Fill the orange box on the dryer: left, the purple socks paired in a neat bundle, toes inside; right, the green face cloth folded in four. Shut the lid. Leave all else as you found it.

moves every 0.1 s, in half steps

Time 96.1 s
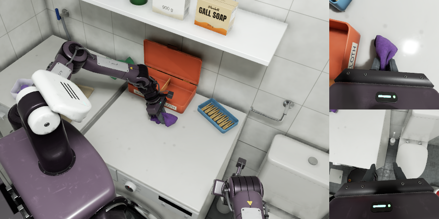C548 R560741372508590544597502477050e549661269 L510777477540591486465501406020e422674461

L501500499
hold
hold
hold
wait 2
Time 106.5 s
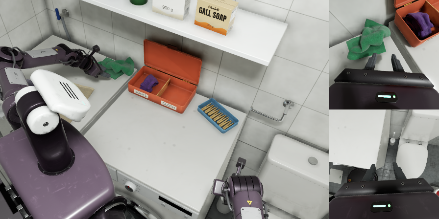C548 R560741372508590544597502477050e549661269 L436762541553574541552510415042e369675451

L499498499
L503502500499496501500
L523524514489476512500
L543544527479456524500
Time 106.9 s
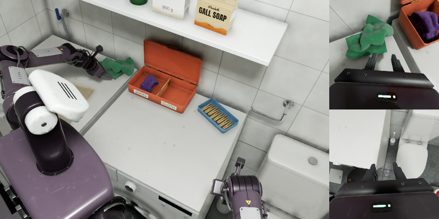C548 R560740372508590544597502477050e549661269 L439766544544579543562508422042e373675453

L547548529482456524500
L536544523489466517500
L519538518
L509528514500494503460
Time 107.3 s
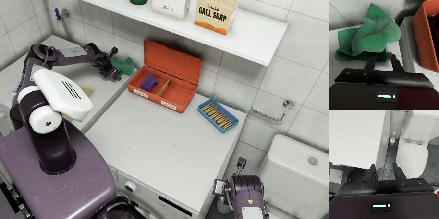C548 R561741372508590544597502477050e549661269 L446776550526586543575510435042e394678461

L502514507501498501460
L501506501503500500460
L501506501500500500462
hold
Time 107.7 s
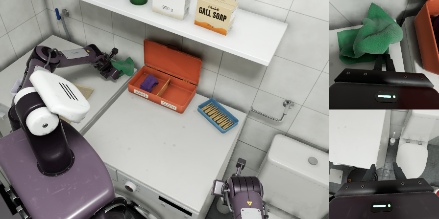C548 R560741372508589544597502477050e549661269 L446777550526586544576510435004e397680461

hold
hold
hold
hold
hold
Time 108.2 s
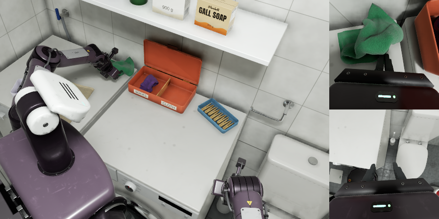C548 R560741372508590544597502477050e549661269 L446777550526586544576510435004e397680461

L505464483499502504500
L511420469496504507500
L513396463496504507500
L513394457497504506500
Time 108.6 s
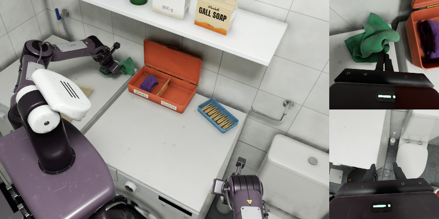C548 R560741373508590544597502477050e549661269 L448764546524588542574512434003e390673460

L516398446499506504500
L518404435500506503500
L521410423501508501500
L524414412503510500500
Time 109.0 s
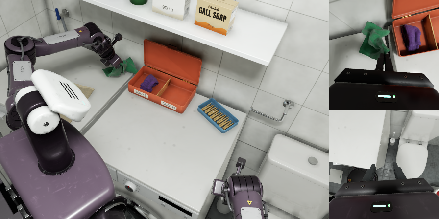C548 R560741372508590544597502477050e549661269 L452744533524588541571513431003e380667456

L525416405503510497500
L529418403503510497500
L539424404500510497500e489484492
L548430404497510497500
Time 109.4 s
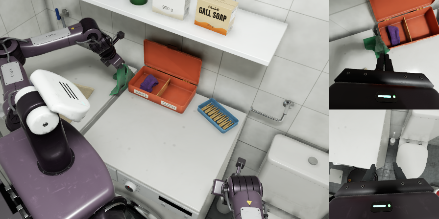C548 R560741372508590544597502477050e549661269 L459727513528587541567513427003e372666453

L559436404493510496500
L565442404493510496500
L566444405491510495500
L563444405491510495500
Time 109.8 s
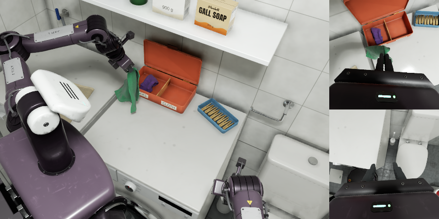C548 R560741372508590544597502477050e549661269 L473714493534588535562507422003e378661455

L565444404491510495500e544456509
L565448404491510495500e547444503
L562454401491508495500e548434496
L559460398490508496500e548430491
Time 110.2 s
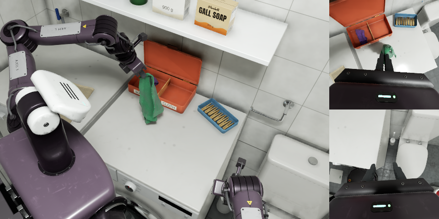C548 R560741372508590544597502477050e549661269 L487703472539588527557500418003e387650455

L556466396489508497500e552438489
L554472391487506499500e561452492
L552478391487506499500e563460492
L551478389487506499500
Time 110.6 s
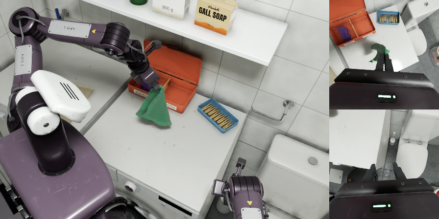C548 R560741372508590544597502477050e549661269 L499697449541590518554492416003e399638453

L551478389487506499500
L551478389489506497500
L552478391489506497500e570470476
L550478390487504499500e573470470
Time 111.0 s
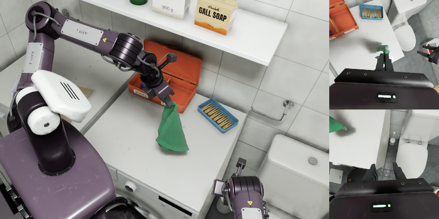C548 R561741372508590544597502477050e549661269 L512693425542591509550485415003e414630449

L550476390487504499500e574476469
L547480399489506497500e569484469
L527488437493504499500
L505494480
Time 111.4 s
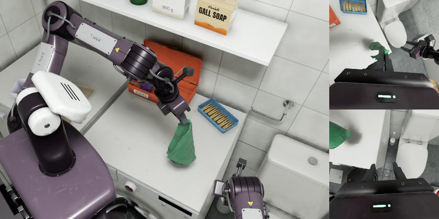C548 R561741372508589544597502477050e549661269 L522689405542591501548479415003e428626442

hold
hold
hold
hold
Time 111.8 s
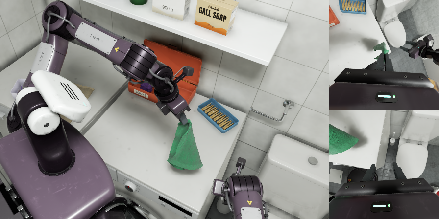C548 R560741372508590544597502477050e549661269 L521689405542591501548479415003e428626443

L500500500
L501502501499500499500
hold
hold
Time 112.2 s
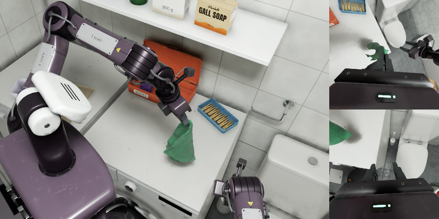C548 R561741372508589544597502477050e549661269 L522689405542591501548478415003e428626443

hold
hold
L496498499
hold
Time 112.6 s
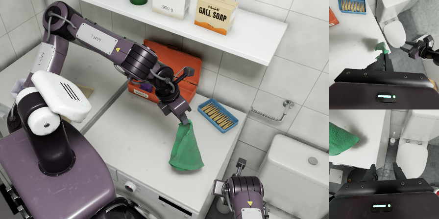C548 R561741372508589544597502477050e549661269 L522689405542591501548478415003e428626443

hold
hold
hold
hold
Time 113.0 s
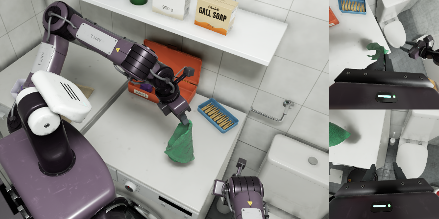C548 R561741372508590544597502477050e549661269 L522689405542591501548478415003e428626443

hold
hold
hold
hold
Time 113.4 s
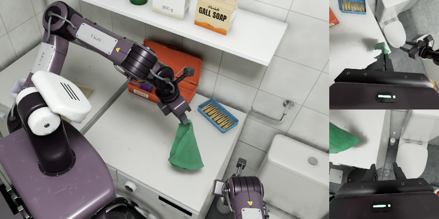C548 R561741372508589544597502477050e549661269 L522689405542591501548478415003e428626443

hold
hold
hold
hold
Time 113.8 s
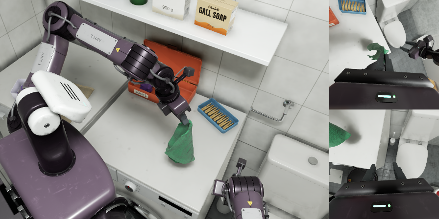C548 R561741372508590544597502477050e549661269 L522689405542591501548478415003e428626443

hold
hold
hold
hold
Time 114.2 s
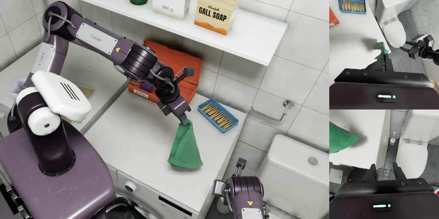C548 R561741372508590544597502477050e549661269 L522689405542591501548478415003e428626443

hold
hold
hold
hold
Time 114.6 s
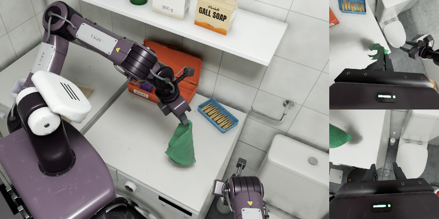C548 R561741372508590544597502477050e549661269 L522689405542591501548478415003e428626443

hold
hold
hold
hold
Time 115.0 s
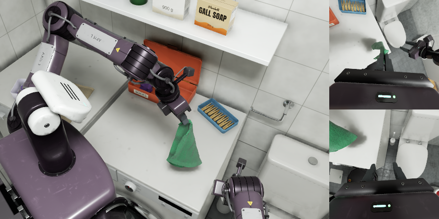C548 R561741372508590544597502477050e549661269 L522689405542591501548478415003e428626443

hold
hold
hold
hold
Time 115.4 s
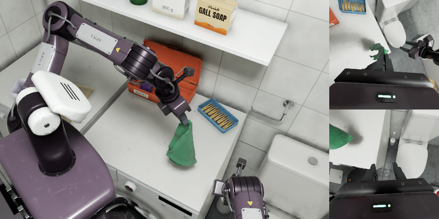C548 R561741372508590544597502477050e549661269 L522689405542591501548478415003e428626443

hold
hold
hold
hold
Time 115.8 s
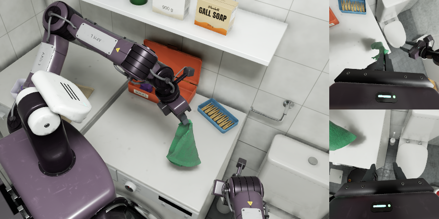C548 R561741372508590544597502477050e549661269 L522689405542591501548478415003e428626443

hold
hold
hold
hold
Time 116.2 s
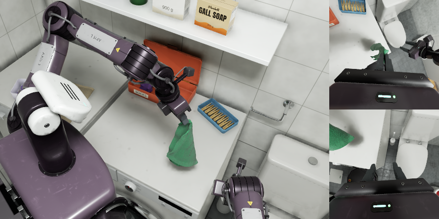C548 R561741372508590544597502477050e549661269 L522689405542591501548478415003e428626443

hold
hold
hold
hold
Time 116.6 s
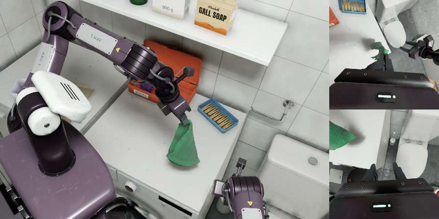C548 R561741372508590544597502477050e549661269 L522689405542591501548478415003e428626443

hold
hold
hold
hold
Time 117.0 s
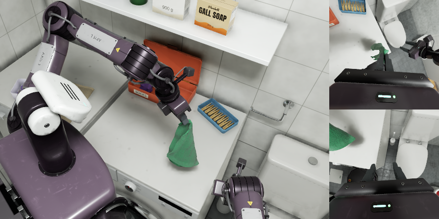C548 R561741372508589544597502477050e549661269 L522689405542591501548478415003e428626443

hold
hold
hold
hold
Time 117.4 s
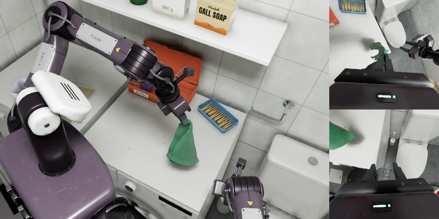C548 R561741372508590544597502477050e549661269 L522689405542591501548478415003e428626443

hold
hold
hold
hold
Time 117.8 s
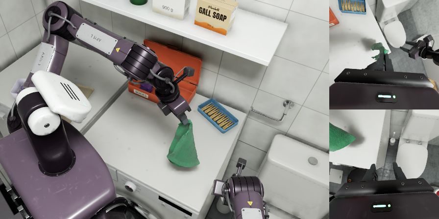C548 R561741372508590544597502477050e549661269 L522689405542591501548478415003e428626443

hold
hold
hold
hold
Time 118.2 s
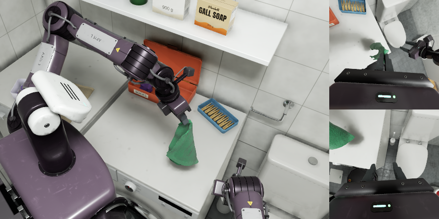C548 R561741372508590544597502477050e549661269 L522689405542591501548478415003e428626443

hold
hold
hold
hold
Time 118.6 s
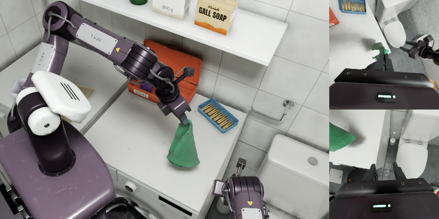C548 R561741372508589544597502477050e549661269 L522689405542591501548478415003e428626443

hold
hold
hold
hold
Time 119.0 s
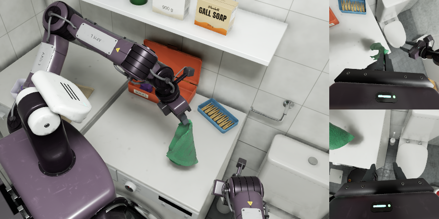C548 R561741372508589544597502477050e549661269 L522689405542591501548478415003e428626443

hold
hold
hold
hold
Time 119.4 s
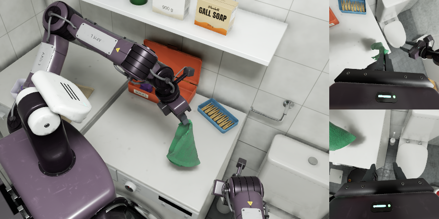C548 R561741372508590544597502477050e549661269 L522689405542591501548478415003e428626443

hold
hold
hold
hold
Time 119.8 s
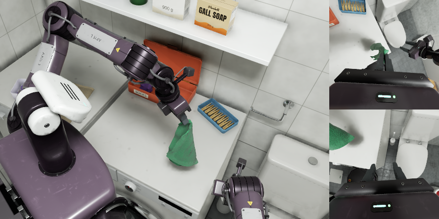C548 R561741372508590544597502477050e549661269 L522689405542591501548478415003e428626443

hold
hold
hold
hold
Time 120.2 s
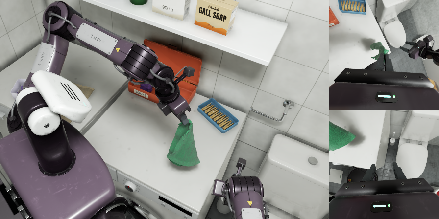C548 R561741372508589544597502477050e549661269 L522689405542591501548478415003e428626443

hold
hold
hold
L496498499484468499500
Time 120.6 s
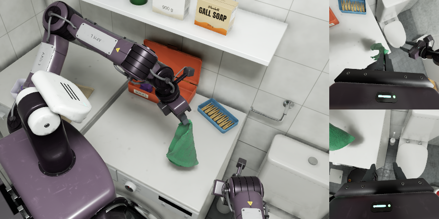C548 R561741372508590544597502477050e549661269 L522689405542591501548478415003e428626443

L494498500469436501500
L494500500463424501500
L494500500465422499500e507508504
L493500499465420499500e497492494
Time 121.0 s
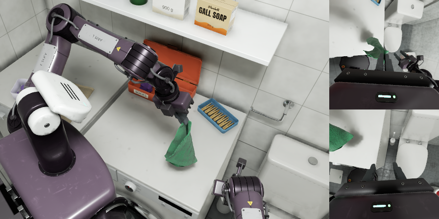C548 R561741372508590544597502477050e549661269 L522689405542591500583462458003e429629445

L493498496465420499500
L493498496462422499500
L496498499462422499500e501500501
L496498502463422501500e497490494
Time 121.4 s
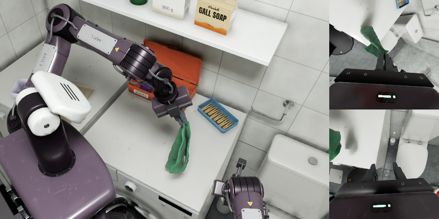C548 R561741372508589544597502477050e549661269 L521689405542591500588459523003e429629445

L493498499465422499500
L493500496465422499500e503504500
L494500497463422501500e498492496
L493498499463422501500
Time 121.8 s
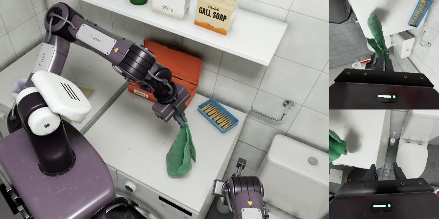C548 R561741372508589544597502477050e549661269 L520689404542591501558473577003e428628444

L493498499462422499500
L494500500462420499500e499500499
L494500500463420501500e497490492
L494496497465422499500
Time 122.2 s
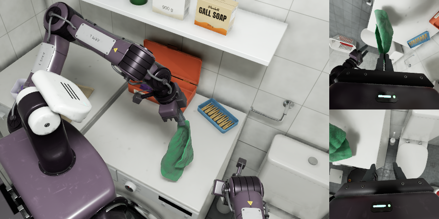C548 R561741372508590544597502477050e549661269 L520689404542591500503498600003e428628444

L496498496467428499500
L496500499479454499500
hold
L496498502
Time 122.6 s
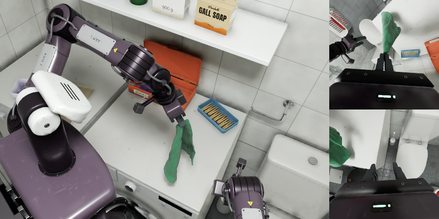C548 R561741372508589544597502477050e549661269 L520689404542591501470514594003e429629445

L494498500500498500500
hold
L497498500
hold
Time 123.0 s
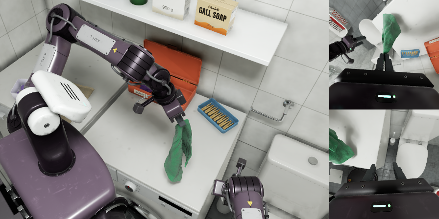C548 R561741372508589544597502477050e549661269 L520689404542591501469513594003e429629445

hold
hold
hold
hold
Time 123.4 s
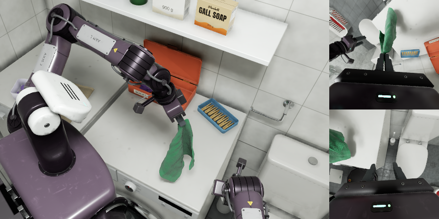C548 R561741372508590544597502477050e549661269 L520689404542591501469513594003e429629445

hold
hold
hold
hold
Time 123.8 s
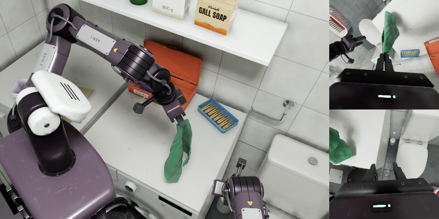C548 R561741372508589544597502477050e549661269 L520689404542591501469513594003e429629445

hold
hold
hold
hold
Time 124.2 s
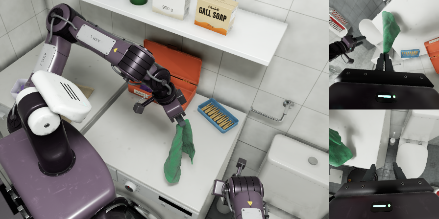C548 R561741372508590544597502477050e549661269 L520689404542591501469513594003e429629445

hold
hold
hold
hold
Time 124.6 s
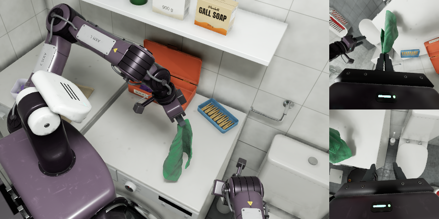C548 R561741372508589544597502477050e549661269 L520689404542591501469513594003e429629445

hold
hold
hold
hold
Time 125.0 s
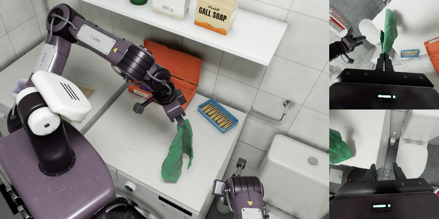C548 R561741372508589544597502477050e549661269 L520689404542591501469513594003e429629445

hold
hold
hold
hold
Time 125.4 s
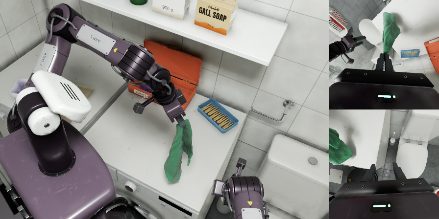C548 R561741372508590544597502477050e549661269 L520689404542591501469513594003e429629445

hold
hold
hold
hold
